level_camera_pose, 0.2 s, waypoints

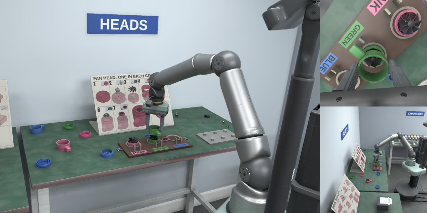R 8 560 1336, 0 100 0, -97 0 26, 55. Base. Camera 644, 2 32 95, 100 -6 0
R502640584500600500403500526055 B500500500

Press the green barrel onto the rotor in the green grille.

R502642584500600500403500526049
